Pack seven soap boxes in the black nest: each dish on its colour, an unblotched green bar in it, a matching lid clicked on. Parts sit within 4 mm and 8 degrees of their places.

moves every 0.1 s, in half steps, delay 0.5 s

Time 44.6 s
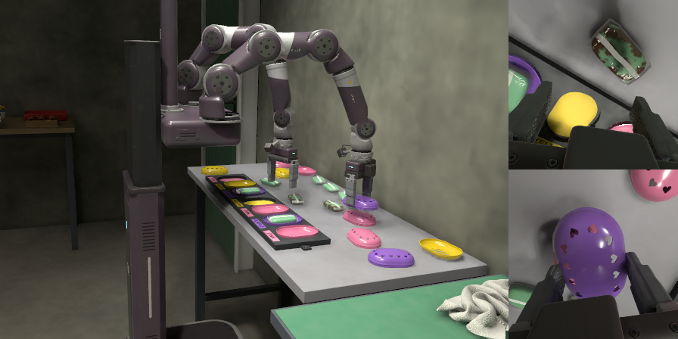C513 R580609622501600500429500430073e546491620 L527608672500600499570500428093e506486680

R402500573500464502500 L532500612502466498500
R402500571500464502500 L534498612502466498500
R402500571500464500500 L534498614502466500500
R402500571500466500500 L534498614502468500500
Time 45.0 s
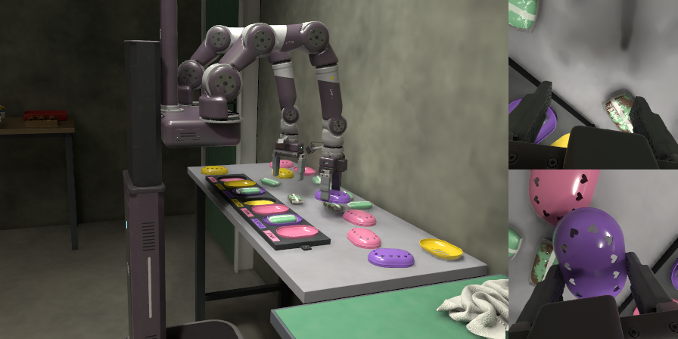C513 R561609636501600500449500414073e539485631 L534608695500600499585500447093e510486698

R400500570500464500500 L534500612502468500500
R400500570500464500500 L534500612502466500500
R402500571500464500500 L534498612502466500500
R404500571500464500500 L534498612504466498500
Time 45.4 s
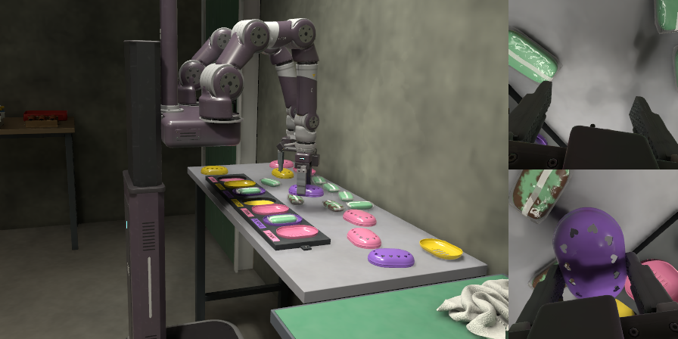C513 R541609651500600500473500404073e530483646 L541608718500600499595499469093e512489714

R404498571500464502500 L534498612504466498500
R414502563500466502500 L531500598502468500500
R431506552500468502500 L524500577502470500500
R458516536502478500500 L515498547502478498500
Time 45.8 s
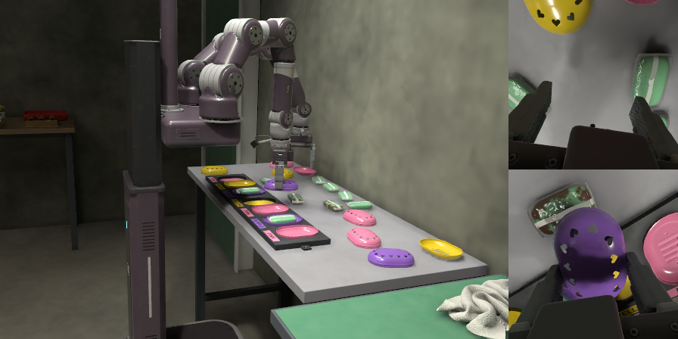C513 R521609665501600500498500400073e516482661 L548608741500600499600500492093e512494728

R481526517502488500500 L507498520
R496526506 L502498502
Re490520461
R498502500500500500505
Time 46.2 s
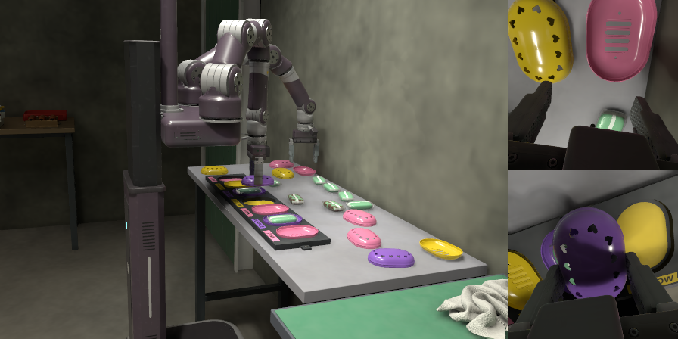C513 R502610679500600500523500403073e499483673 L555608764500600499599500516093e512503740

Re488508461
Re490508459
Re490508459
Re490508459
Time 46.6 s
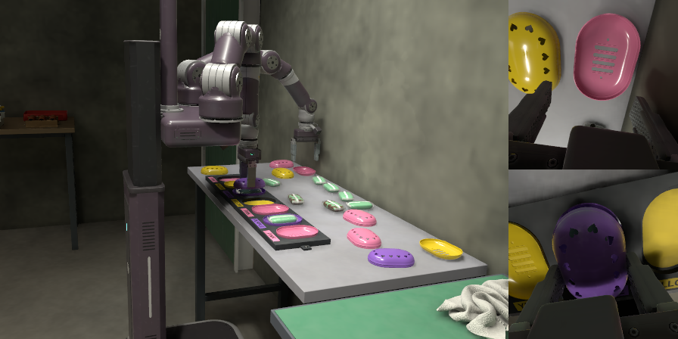C513 R496615683500600500533500406074e494488676 L557609770500600499597500526093e511507743

Re490508459
R500498498500500500490
hold
Re490508461
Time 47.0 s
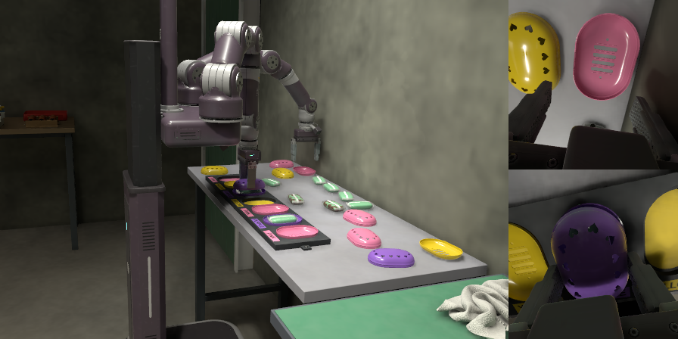C513 R496615684500600500533500406077e494488676 L557609770501600500597500526093e511507743

R498500496
R498502494 L500496496
Re490508457 L502496494
Re490506459
R500498498
Re490506457
hold
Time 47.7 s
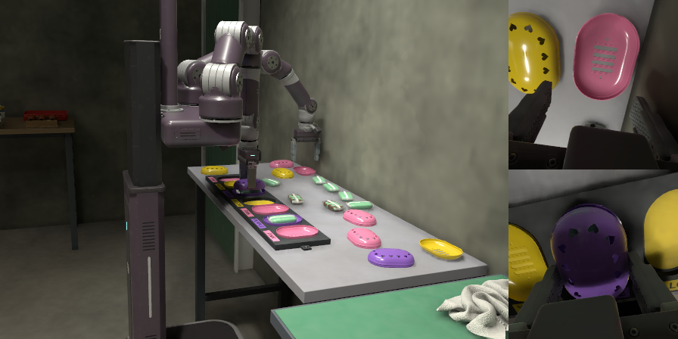C513 R496615683500600500533500406077e494488676 L557609770501600500597500525093e511507743

hold
L497518514500496500460
L498538530500494500460
L498550532500494500460
L499548524502494500484
L497538512
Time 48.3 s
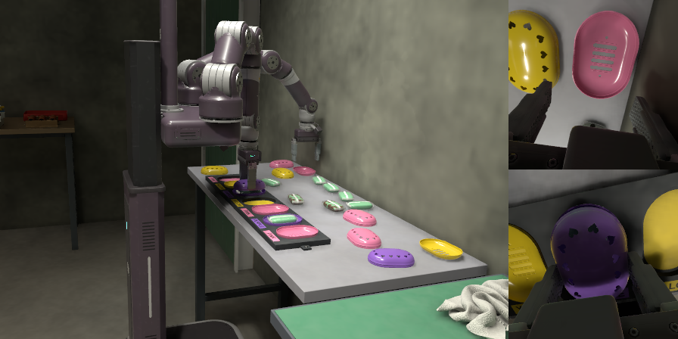C513 R496615683500600500533500406077e494488676 L558608770501600500597500525093e512507743

L498526502
L498514498
L498508498
L492502498
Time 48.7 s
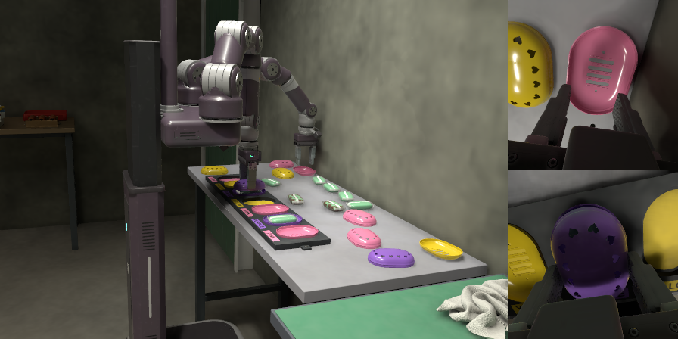C513 R496615683500600500533500406077e494488676 L558615775500600499596500528051e511515745

L486498493
L486496493
L490496495
R496504498 L494496496
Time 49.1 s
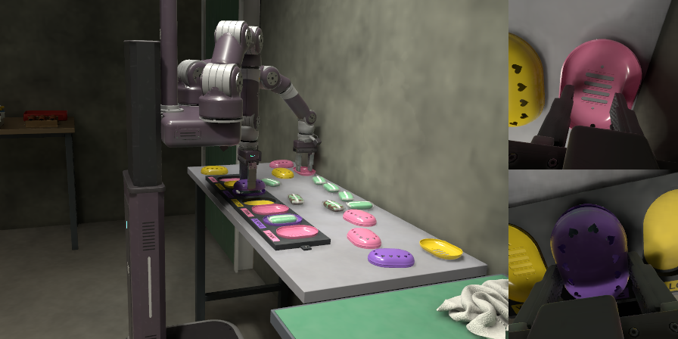C513 R496615683500600500533500406077e494488676 L557622776500600500595500530044e511522746

R496508498 L502490498
R496512498 L508486500
R498512498 L510482503500500500540
R498510498 L504486500500500500540
